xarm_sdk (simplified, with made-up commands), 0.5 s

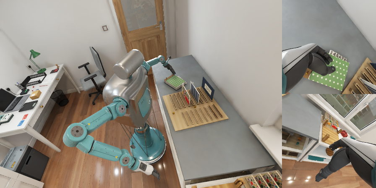R 323 -467 163, 0 0 -100, 100 0 0, 96, tips 15 -12 123, 21 106 124, 4 106 125. L 240 587 123, 68 -50 -53, 3 -71 71, 18, tips 15 -30 124, 21 -63 126, 4 -63 126. Base. Camera 549 -661 1076, -40 61 -68, 91 37 -20
right.set_servo_cartesian([322.6, -466.7, 163.0, 180.0, 0.0, 90.0])
right.set_gripper_position(850)
right.move_thumb(15.0, -12.0, 123.1)
right.move_index(21.2, 105.6, 124.3)
right.move_middle(4.0, 106.3, 125.3)
left.set_servo_cartesian([240.3, 586.6, 123.1, 126.9, -27.9, 34.4])
left.set_gripper_position(158)
left.move_thumb(14.8, -30.3, 124.3)
left.move_index(20.8, -63.1, 125.7)
left.move_middle(4.2, -63.3, 125.8)
base.move(0.0, 0.0, 0.0)

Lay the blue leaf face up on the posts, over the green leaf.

right.set_servo_cartesian([322.6, -466.7, 162.9, 179.9, -0.1, 90.0])
left.set_servo_cartesian([336.3, 528.5, 112.7, 144.4, -50.7, 3.9])
left.set_gripper_position(161)
left.move_thumb(14.6, -30.6, 124.3)
left.move_index(20.8, -63.2, 125.7)
left.move_middle(4.3, -63.3, 125.8)
base.move(0.1, -0.1, 0.0)
